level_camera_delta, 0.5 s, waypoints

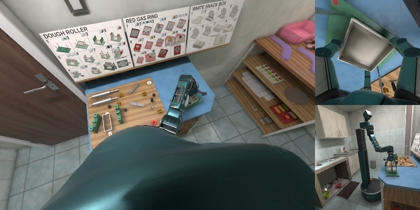R 216 724 450, 0 100 0, -87 0 -50, 123, tips 0 -70 154, 60 35 153, -60 35 153. Base. Camera 781, 0 88 47, 100 0 0

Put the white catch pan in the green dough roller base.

R501515500500500500485t500510501i476484501m525484501 B500500500
